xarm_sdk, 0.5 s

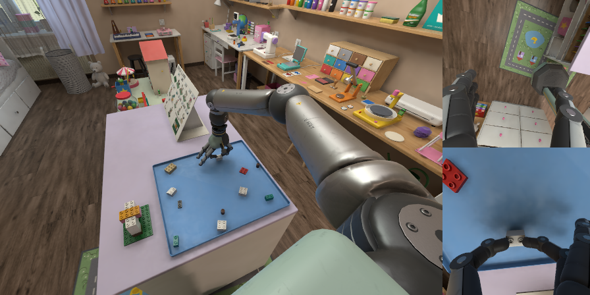R 648 -351 35, 0 1 -100, 21 98 1, 19, tips 0 -20 129, 23 96 134, 0 17 130, -23 96 134. L 422 557 331, 0 0 -100, 0 -100 0, 126, tips 0 76 145, 23 -74 147, 0 -74 147, -23 -74 147. Base. Head -32 43. Camera 126 -42 673, 62 -38 -69, -52 -85 0
right.set_servo_cartesian([647.5, -350.6, 34.7, 179.6, -0.1, 167.7])
right.set_gripper_position(129)
right.move_thumb(0.0, -19.9, 128.9)
right.move_index(23.0, 96.3, 134.4)
right.move_middle(0.0, 16.9, 130.4)
right.move_ring(-23.0, 96.2, 134.4)
left.set_servo_cartesian([421.7, 556.8, 330.9, 179.9, 0.1, 0.0])
left.set_gripper_position(850)
left.move_thumb(0.0, 75.7, 144.9)
left.move_index(23.0, -74.1, 146.5)
left.move_middle(0.0, -74.1, 146.5)
left.move_ring(-23.0, -74.1, 146.5)
base.move(0.0, 0.0, 0.0)
head.move(-31.5, 43.5)

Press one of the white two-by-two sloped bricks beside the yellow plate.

right.set_servo_cartesian([634.8, -275.7, 86.3, 179.5, 0.0, 168.1])
right.set_gripper_position(29)
right.move_thumb(0.0, -13.3, 125.5)
right.move_index(23.0, 87.4, 140.5)
right.move_middle(0.0, 6.9, 125.4)
right.move_ring(-23.0, 84.8, 141.8)
left.set_servo_cartesian([421.3, 556.4, 331.3, 179.9, 0.1, 0.0])
